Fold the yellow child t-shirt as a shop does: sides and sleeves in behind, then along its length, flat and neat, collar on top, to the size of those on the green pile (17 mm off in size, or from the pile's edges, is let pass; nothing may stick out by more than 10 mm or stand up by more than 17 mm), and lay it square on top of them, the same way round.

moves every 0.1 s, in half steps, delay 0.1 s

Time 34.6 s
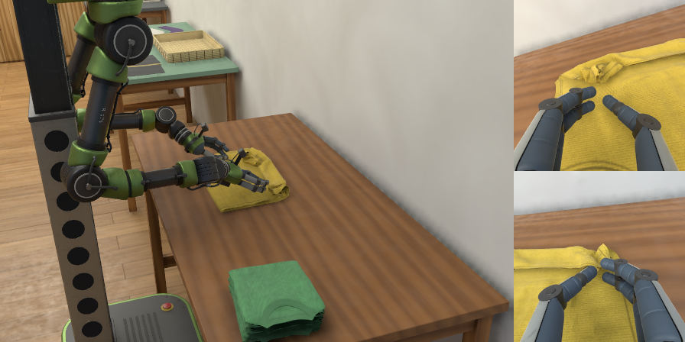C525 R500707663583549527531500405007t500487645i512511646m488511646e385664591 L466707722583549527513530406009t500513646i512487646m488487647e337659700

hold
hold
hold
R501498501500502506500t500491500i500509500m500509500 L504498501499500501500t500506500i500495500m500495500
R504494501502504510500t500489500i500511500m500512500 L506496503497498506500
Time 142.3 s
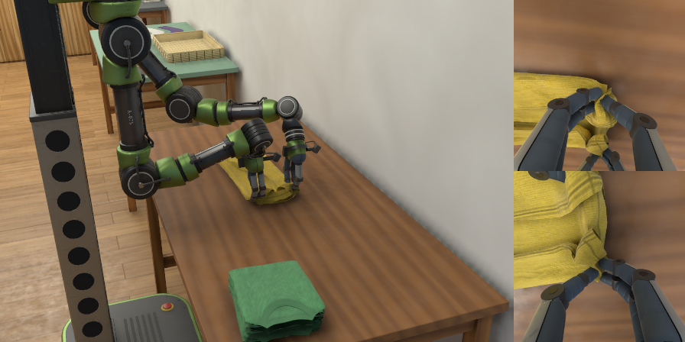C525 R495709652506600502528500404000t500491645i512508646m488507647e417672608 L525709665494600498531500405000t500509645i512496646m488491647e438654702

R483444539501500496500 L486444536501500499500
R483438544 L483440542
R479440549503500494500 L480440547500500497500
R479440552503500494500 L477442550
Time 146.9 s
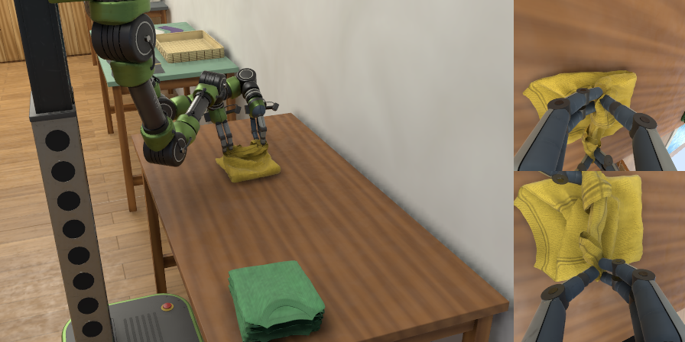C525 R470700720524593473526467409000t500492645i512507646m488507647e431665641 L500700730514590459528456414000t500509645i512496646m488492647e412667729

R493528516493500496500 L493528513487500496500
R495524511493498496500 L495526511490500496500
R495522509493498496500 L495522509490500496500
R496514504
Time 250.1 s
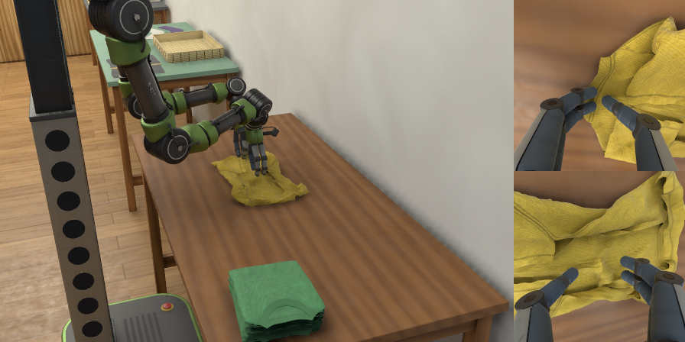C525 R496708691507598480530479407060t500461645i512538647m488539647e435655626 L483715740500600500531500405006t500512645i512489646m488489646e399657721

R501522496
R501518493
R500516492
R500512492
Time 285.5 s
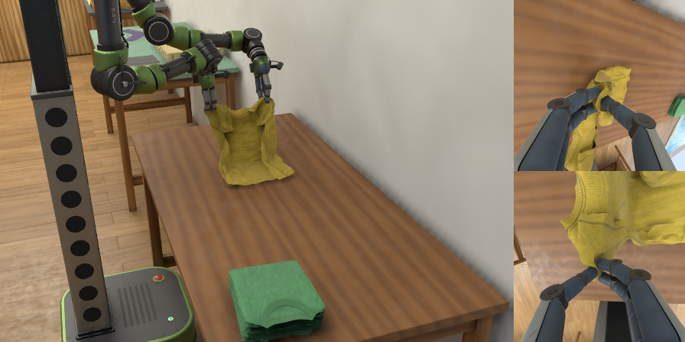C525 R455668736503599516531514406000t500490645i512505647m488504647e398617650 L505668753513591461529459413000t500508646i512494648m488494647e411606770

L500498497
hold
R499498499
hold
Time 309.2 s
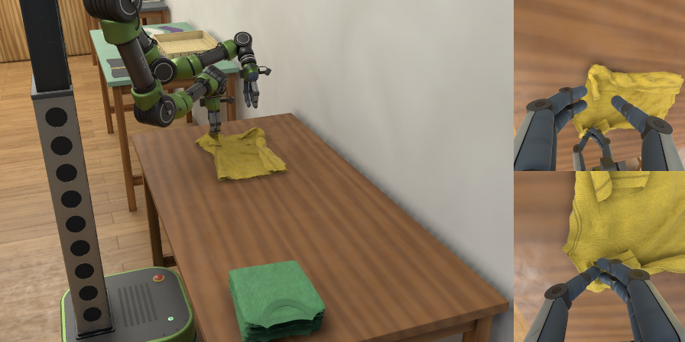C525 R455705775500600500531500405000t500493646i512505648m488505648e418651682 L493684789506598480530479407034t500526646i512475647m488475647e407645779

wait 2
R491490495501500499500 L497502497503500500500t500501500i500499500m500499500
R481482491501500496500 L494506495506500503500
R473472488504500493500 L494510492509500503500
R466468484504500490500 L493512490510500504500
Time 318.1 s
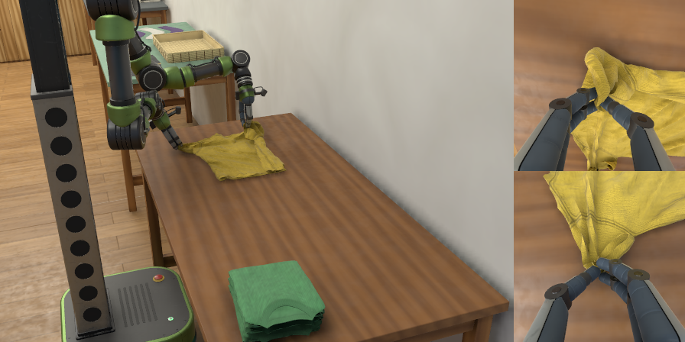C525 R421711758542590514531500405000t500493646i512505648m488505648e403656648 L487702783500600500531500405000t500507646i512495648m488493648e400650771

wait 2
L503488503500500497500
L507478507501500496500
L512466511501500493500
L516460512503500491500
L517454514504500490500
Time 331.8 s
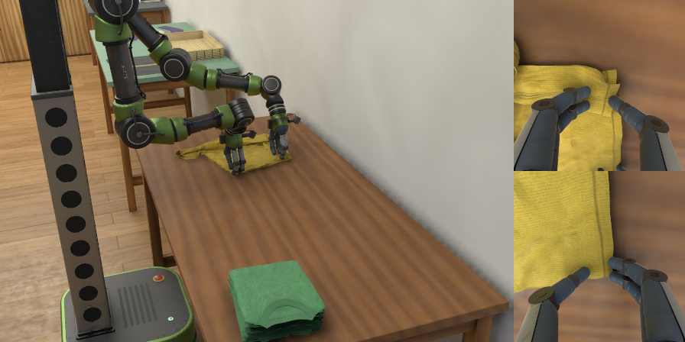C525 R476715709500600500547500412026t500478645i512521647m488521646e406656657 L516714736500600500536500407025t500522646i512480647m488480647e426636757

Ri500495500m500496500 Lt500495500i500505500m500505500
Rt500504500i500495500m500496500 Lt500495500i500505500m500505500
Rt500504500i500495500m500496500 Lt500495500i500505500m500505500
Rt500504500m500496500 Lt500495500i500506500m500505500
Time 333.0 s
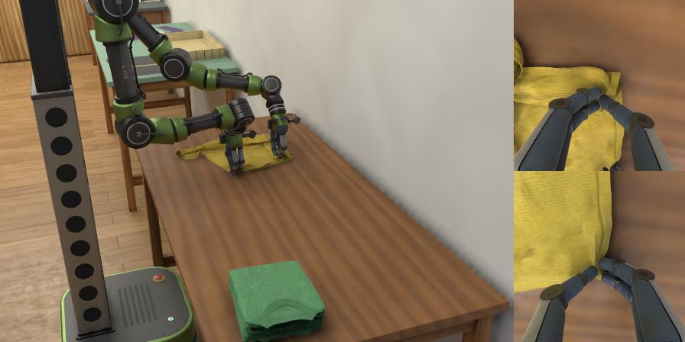C525 R476715709500600500547500412001t500490646i512508647m488509646e406656657 L516714737500600500536500407000t500507647i512494649m488495648e426636757

Rt500501500i500495500m500495500 Lt500486493i500513494m500512495
Ri500499500m500494500 Lt500482491i500516493m500515493
Ri500499499 Li500515493
Rm500493499
Rt500509496i500493497m500495497
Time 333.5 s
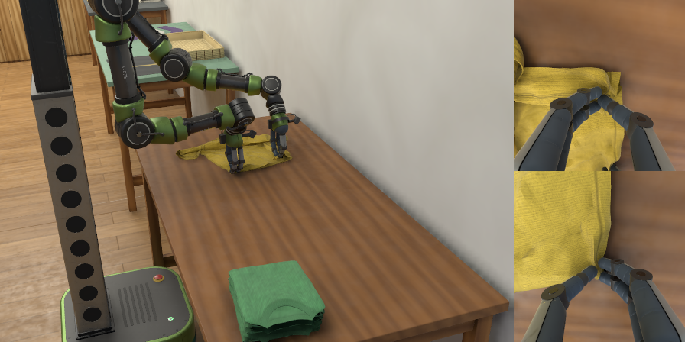C525 R476715709500600500547500412000t500489647i512507647m488505648e406656657 L516714736500600500536500407000t500506646i512495648m488496648e426636757

Rt500514494i500489496m500492496
Rt500517492i500487495m500490494
hold
hold
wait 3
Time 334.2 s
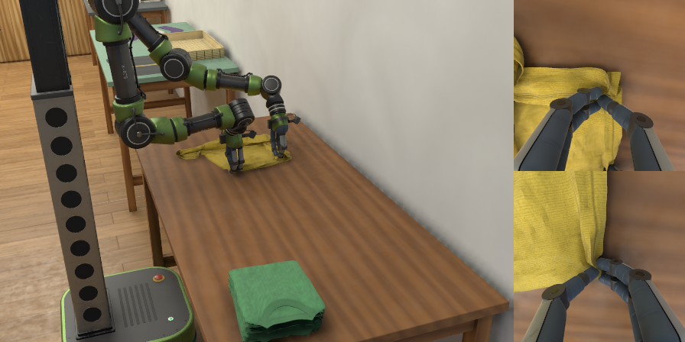C525 R476715709500600500547500412000t500491646i512505646m488505647e406656657 L516714736500600500536500407000t500506646i512495648m488496648e426636757

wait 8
R496498496 L501492499
R493494493500502500500 L503484497
R490488490 L505474494500502500500
R488484489500504500500 L507470493
R488480489 L510466493
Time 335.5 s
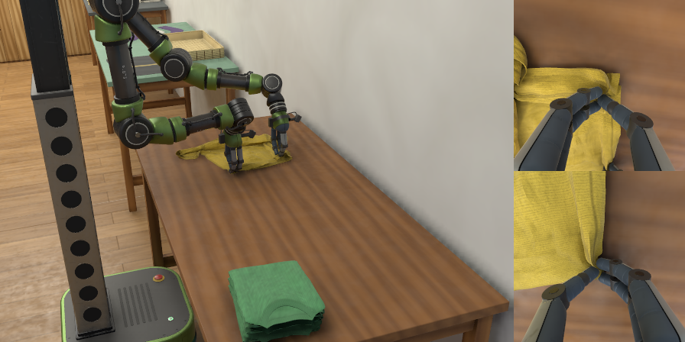C525 R475714708500600500546500411000t500491646i512505647m488505647e405656656 L517711736500600500536500407000t500506646i512495648m488496648e426635757

R488480489500504500500 L510466493500502500500
R490482490 L510468493
R490486490 L508472494500502500500
R493490493500502500500
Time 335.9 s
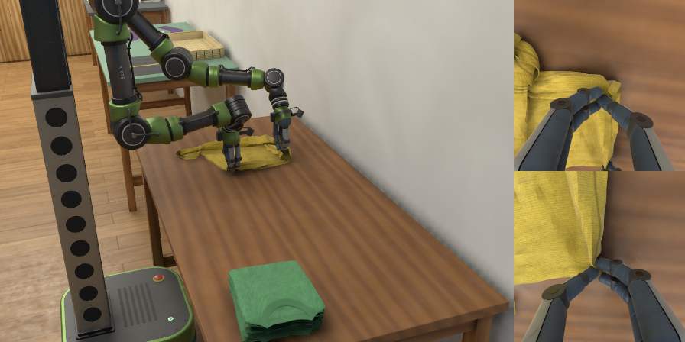C525 R474711707500600500545500411000t500491646i512505647m488505647e403656655 L519706735500600500535500406000t500506646i512495648m488496648e428634757

hold
hold
hold
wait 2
R487496496500502500500 L501498496
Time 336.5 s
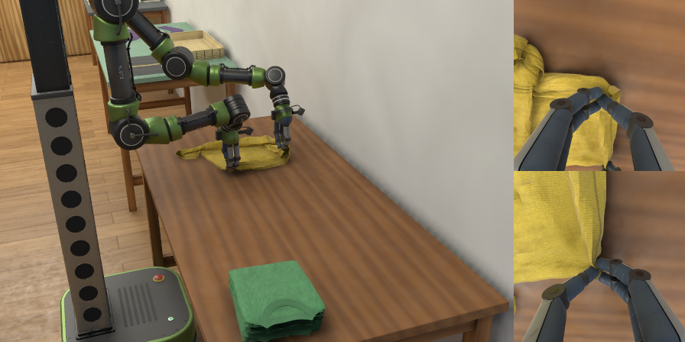C525 R473710706500600500544500410000t500491646i512505647m488505647e402656655 L520705734500600500534500406000t500506646i512495648m488496648e428634756

R477494489500504500500 L504496490500500497500
R466492484500506500500 L508496483
R460490479500506500500 L509496478500502494500
R454490476500508500500 L512498476500502494500
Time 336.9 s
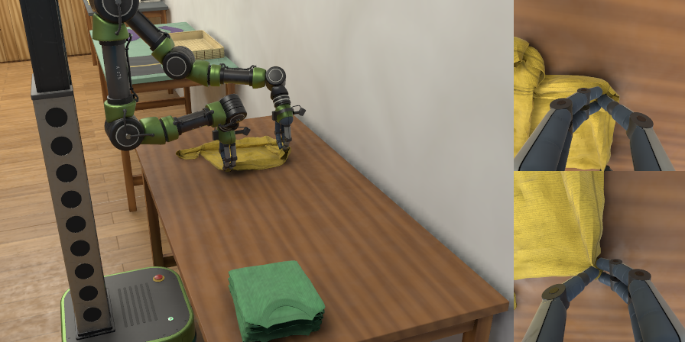C525 R470710704500600500542500409000t500491646i512504647m488505647e399656654 L521705733501600500534499406000t500506646i512496648m488496648e429633756

R451488473500508500500 L515498473498502493500
R451488473500508500500 L516498471498502493500
R454490473500508500500 L516498468498502493500
R457492473500508500500 L515500467497502492500
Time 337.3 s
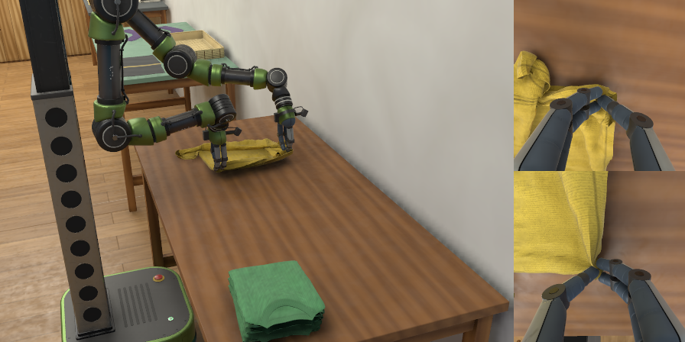C525 R462708700500600500538500408000t500491646i512504647m488505647e391655650 L523705728504600499533498406000t500506646i512496648m488496648e431632754

R461492474500508500500 L513502466496502493500
R467494477500508500500 L512502467496502493500
R471494478 L510502469497502492500
R477496481499504501500 L509504470497500492500
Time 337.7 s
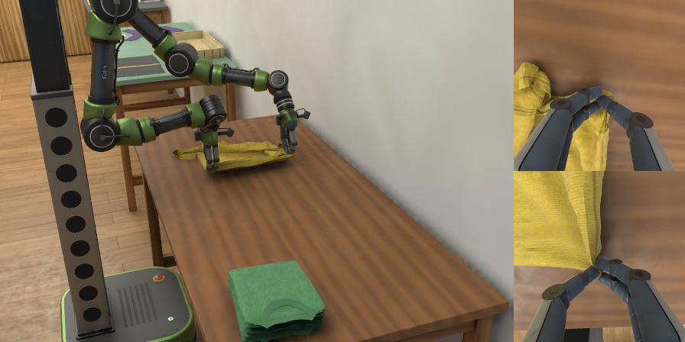C525 R457707696500600501534501406000t500491646i512504647m488505647e383654647 L526705723508600497532495405000t500506646i512496648m488496648e432630752

R481496482499504501500 L508504471497500492500
R484498485 L508502474
R485498486500504500500 L506502479497502494500
hold
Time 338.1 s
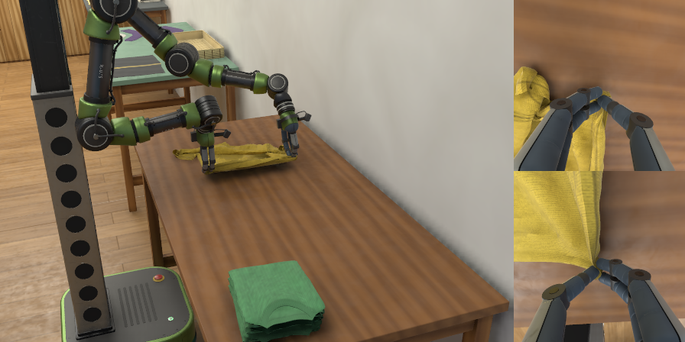C525 R454706693500600500531500405000t500491646i512505647m488505647e378652647 L527706717512599495531492405000t500506646i512496648m488496648e433629750

hold
hold
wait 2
B500497500
B500488500
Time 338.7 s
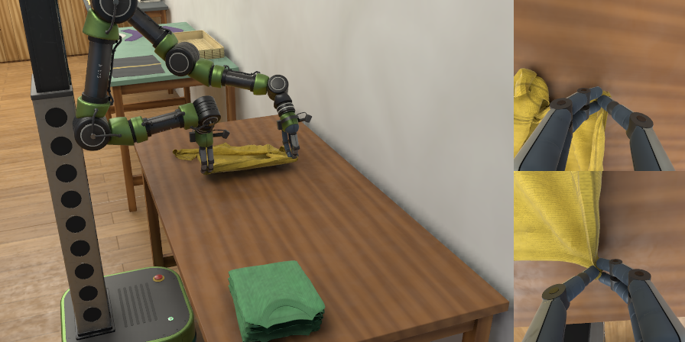C525 R454706692500600501531501405000t500491646i512505647m488505647e377652646 L528707716512599495530491405000t500506646i512496648m488496648e433628749

B500473500
B500459500
B500453499
B500454499
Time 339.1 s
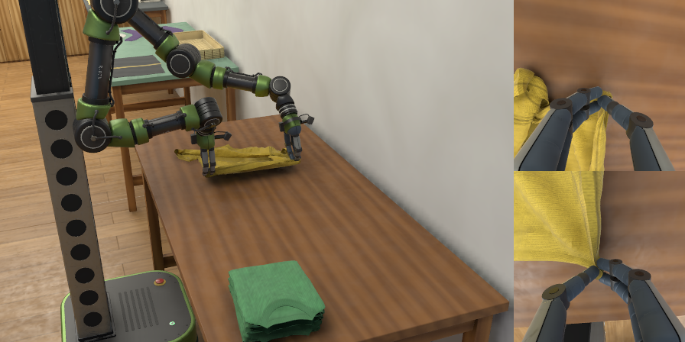C525 R456706684500600500531500405000t500491646i512505647m488505647e380652637 L530706709513599494530490405000t500506646i512496648m488496648e437628740

B500463499
B500478500
hold
L495494517499498499500
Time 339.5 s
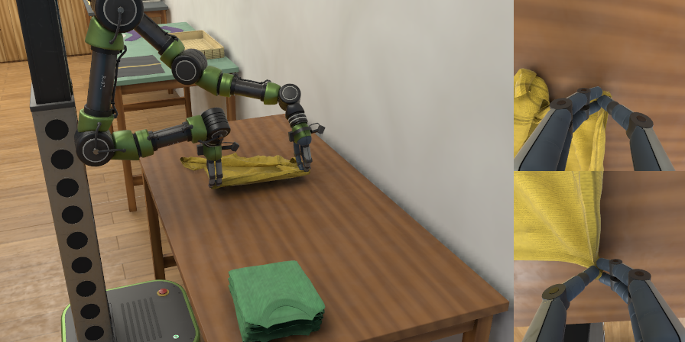C525 R462706666500600501530501405000t500491646i512505647m488505647e385652622 L537707690512599495530492405000t500506646i512496648m488496648e441629725

L498494511
hold
hold
hold
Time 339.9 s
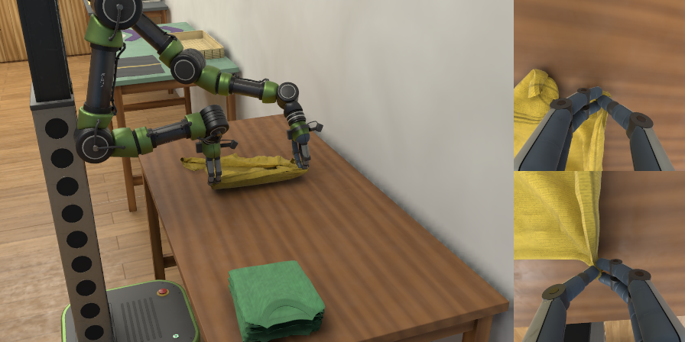C525 R461706669500600500531500405000t500491646i512505647m488505647e385652623 L535706694512599494531491405000t500506646i512496648m488496648e441629726

hold
hold
hold
hold
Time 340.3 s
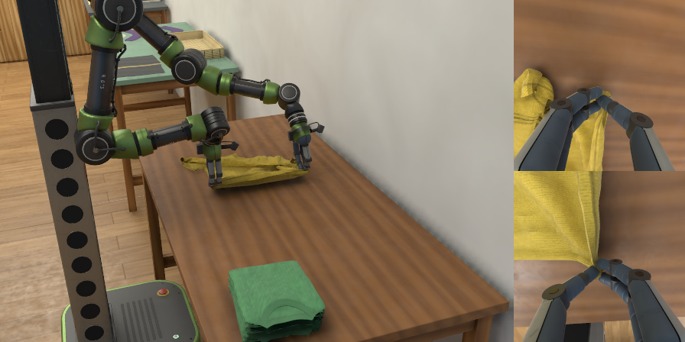C525 R462706668500600501530501405000t500491646i512505647m488505647e385652622 L536707692512599495530491405000t500506646i512496648m488496648e441629725

hold
hold
R499498499 L497498500
R497492500 L497492500e503492500
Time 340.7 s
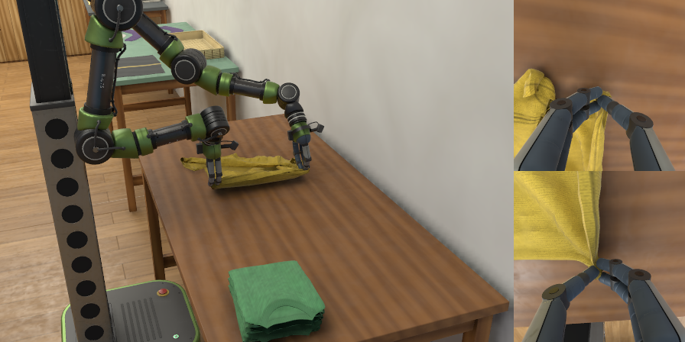C525 R462706668500600501530501405000t500491646i512505647m488505647e385652622 L536707692512599495531491405000t500506646i512496648m488496648e441629725

R499482501e501484501 L499482501e503480500
R496468502e500468500 L500464503e506462500
R496452502e500454500 L500448503e504450501
R496438502e500446500 L500434503e501444501
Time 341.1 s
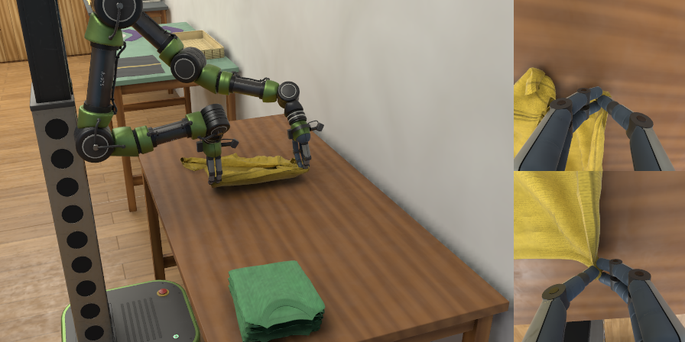C525 R462703668500600501530501405000t500491646i512505647m488505647e385648622 L536704692512599495531491405000t500506646i512496648m488496648e441625725

R497428500e501442501 L499426501e499444501
R497432500e501442501 L499428501e501442501
R497434500e501442501 L499432501e501440501
R496440502e500442500 L500438503500500500500e504438501
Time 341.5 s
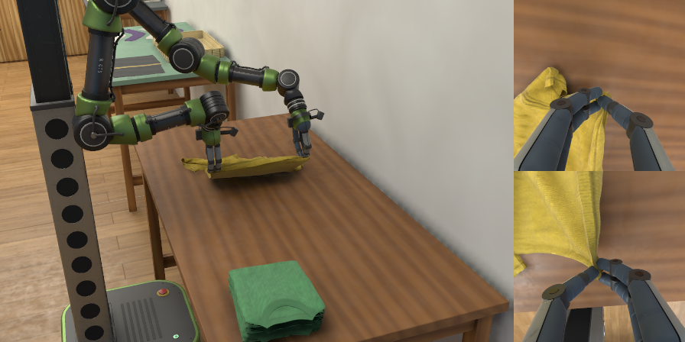C525 R462693668500600501530501405000t500491646i512505647m488505647e385641623 L536694692513599495531491405000t500506646i512496648m488496648e441618725

R496442502e500444500 L500440503e504440501
R496444502e500446500 L500440503e504442501
R497444500e500446500 L500442503e503442500
R497446500e500446500 L500444503e504442501
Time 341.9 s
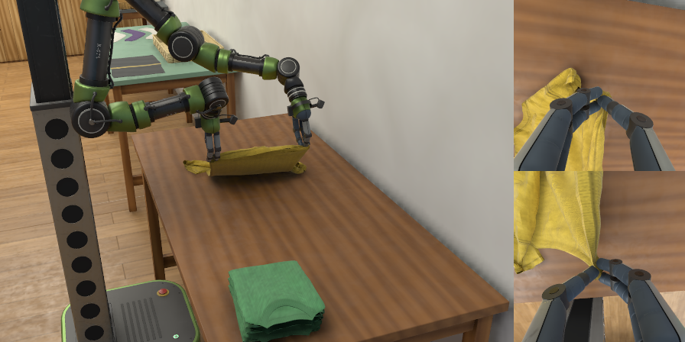C525 R462684668500600501530501405000t500491646i512505647m488505647e385632622 L536684692512599495530491405000t500506646i512496648m488496648e441609725

R497446500e500446500 L499444504e503442500
R496446502e500444500 L500444503e503442500
R496444502e500444500 L500442503e503442500
R496450502e500444500 L499446501e504440501
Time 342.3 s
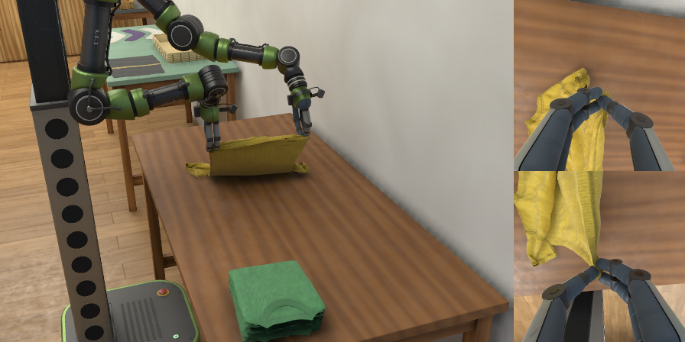C525 R462674668500600501530501405000t500491646i512505647m488505647e385620622 L536674692512599495530491405000t500506646i512496648m488496648e441597725

R497460500e500446500 L499456501e508438500
R497474500 L499472501e508456500
hold
L500492503
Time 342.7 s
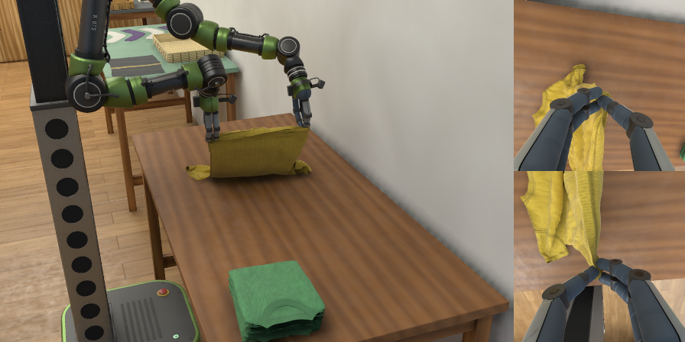C525 R462668668500600501530501405000t500491646i512505647m488505647e385614623 L535668692512599495530491405000t500506646i512496648m488496648e441590725

hold
hold
hold
hold
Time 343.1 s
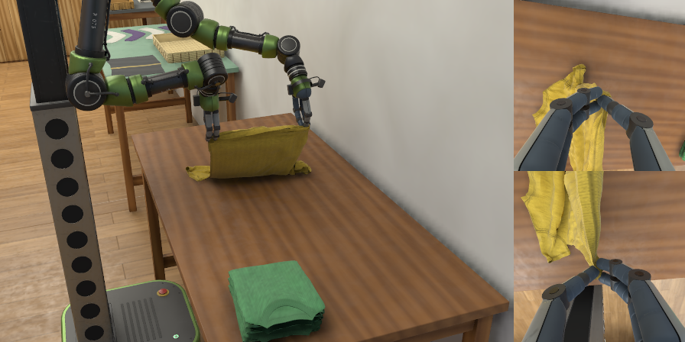C525 R462667668500600501530501405000t500491646i512505647m488505647e385614623 L536668692512599495530491405000t500506646i512496648m488496648e441590725

R490488513504500498500 L496484516499500499500
R488474524508500497500 L492470529496500496500
R484460537513500495500 L487458543496498493500
R482452546514500494500 L483450550496498493500
R479446552515500495500 L480442556494498495500
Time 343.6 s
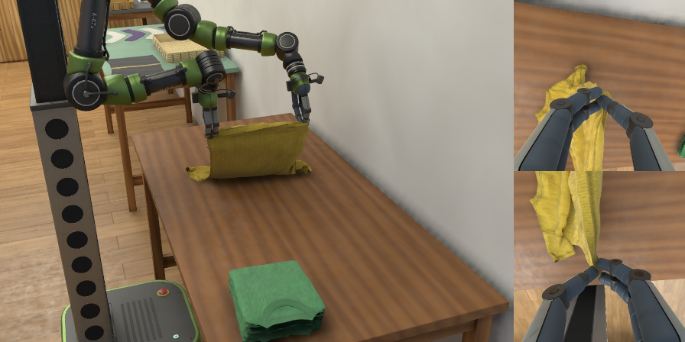C525 R461663672502600505530504405000t500491646i512505647m488505646e384613621 L535664696514599493530489405000t500506646i512496648m488496648e436595728

R478442556518500495500 L481436561493498493500
R478436562521500495500 L481432567491498492500t500484492
R477430566521500495500 L480428571491498492500
R475424570524500495500 L477424574490498490500
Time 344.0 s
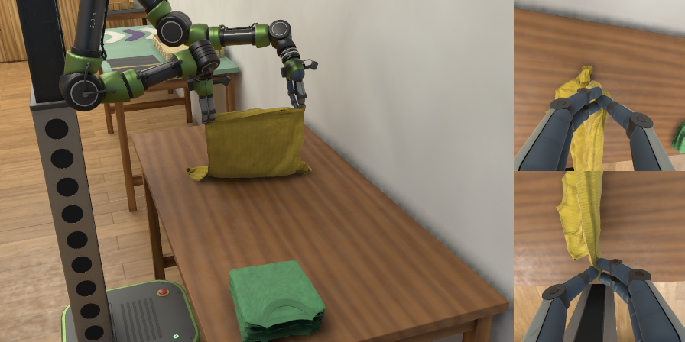C525 R458654681505599515530512405000t500491646i512505647m488505646e384612617 L532654705518598489531484406000t500506646i512496648m488496648e429601734

R473420573524500495500 L476418579490498490500
R473416576525502496500 L476414581488498489500
R473412579527502498500 L473410584487498488500
R474410580527502501500 L473408584484498488500
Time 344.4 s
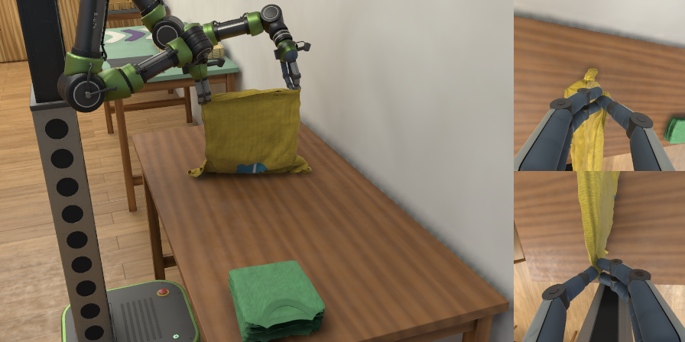C525 R455642693508596527530523407000t500491646i512505647m488505646e386613614 L528641717523596483530476408000t500506646i512496648m488496648e424604739

R473408581527500501500 L471408586483498486500
R471408583527500503500 L473408587481496485500
R471408583526500505500 L472410589481496485500
R471412583524500506500 L470412587481496485500
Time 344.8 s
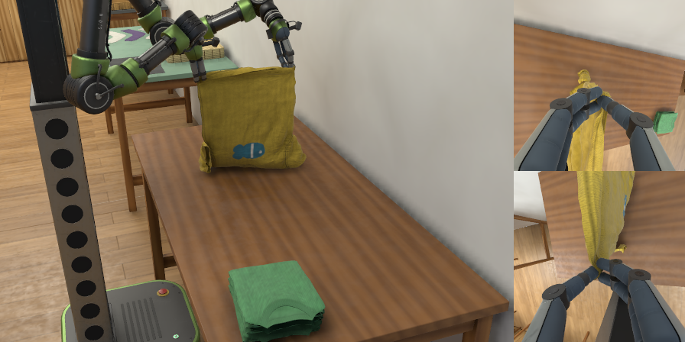C525 R451629704508592538529535411000t500491646i512505647m488505646e391614614 L525629729530592475529467410000t500506646i512496648m488496648e421606744

R471416583521500506500 L470416587481496485500
R470424582520500505500 L470424584481496485500
R471430580516500504500 L471432583481496485500
R471438577513500504500 L473442581483496486500
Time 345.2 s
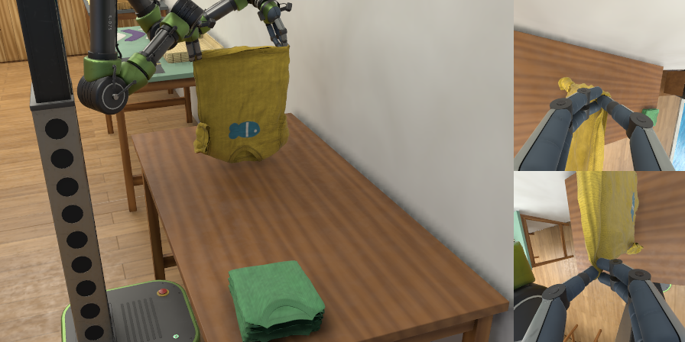C525 R448616718505587549527546415000t500491646i512505647m488505646e399616618 L521615742538586467528455415000t500506646i512495648m488496648e418606750

R471446577511500502500 L473448579483496486500
R473454573 L474456574484496488500
R472460570 L475462570486496489500
R475466564504498501500 L475468564487496490500
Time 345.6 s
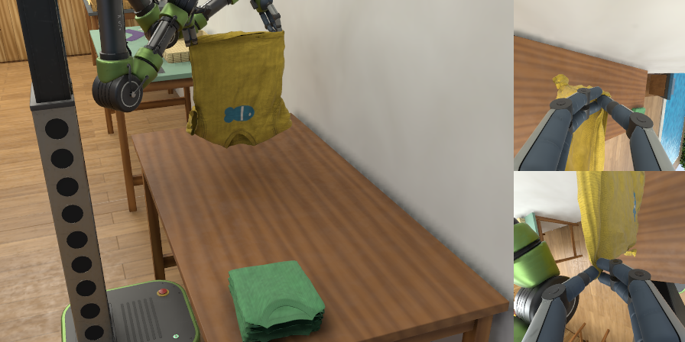C525 R443606731505584554526551418000t500491646i512505647m488504646e408617628 L516606756546579458526444422000t500506646i512495648m488496648e415606757

R476470560 L478472559488496492500
R479476552 L480476553490496490500
R480478544 L484480546491496492500
R485484530 L487486532
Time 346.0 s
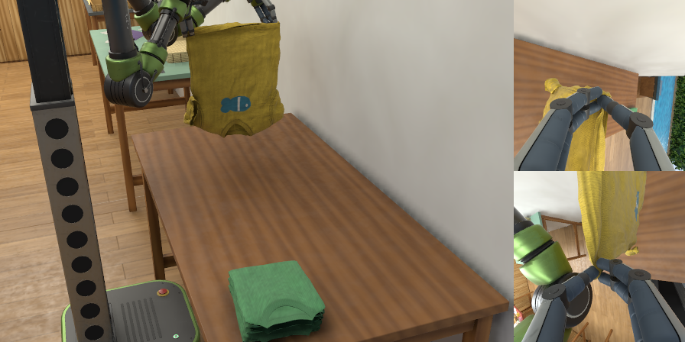C525 R441602740504583555526552419000t500491646i512505647m488504646e412617634 L513602765550574455525438426000t500506646i512495648m488496648e414606760

hold
hold
hold
hold
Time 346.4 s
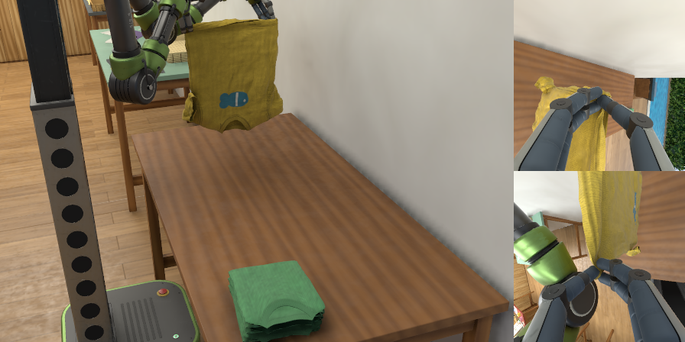C525 R439601744504583555526552419000t500491646i512505647m488504646e413617638 L512600769552572453524435427000t500506646i512495648m488496648e413606762

hold
hold
hold
hold
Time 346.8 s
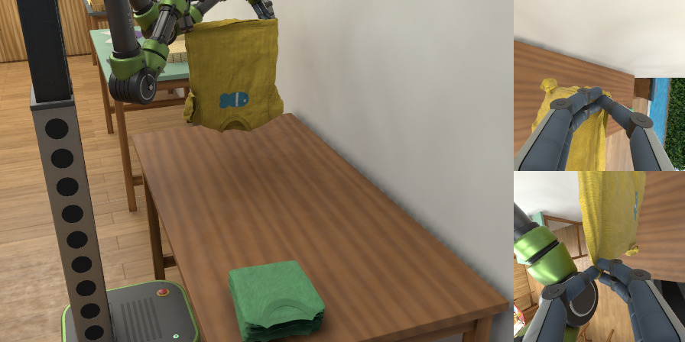C525 R439601744504583555526553419000t500491646i512505647m488504646e413617638 L512600769552572453524435427000t500506646i512495648m488496648e413606762

hold
hold
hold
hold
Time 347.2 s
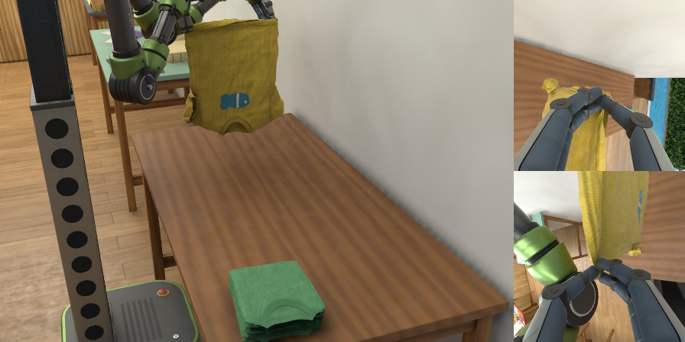C525 R439601744504583555526552419000t500491646i512505647m488504646e413617638 L512600769552572453524435427000t500506646i512495648m488496648e413605762

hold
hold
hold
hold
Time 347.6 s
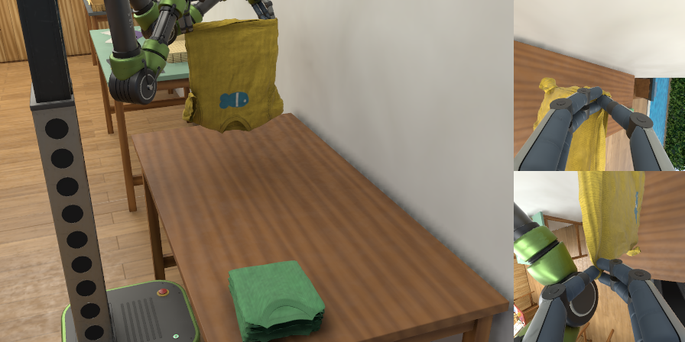C525 R439601744504583555526553419000t500491646i512505647m488504646e413617638 L512600769552572453524435427000t500506646i512495648m488496648e413605762

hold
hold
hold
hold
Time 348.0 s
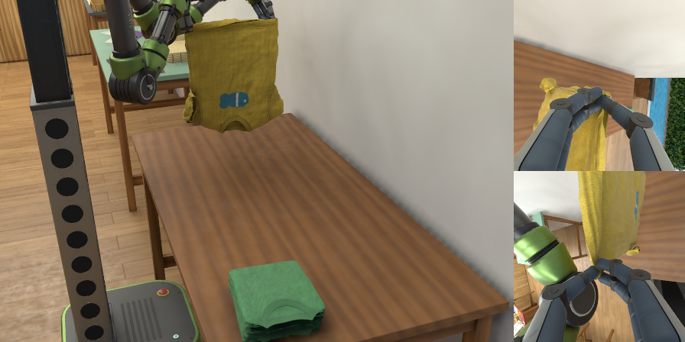C525 R439601744504583555526552419000t500491646i512505647m488504646e413617638 L512600769552572453524435427000t500506646i512495648m488496648e413605762

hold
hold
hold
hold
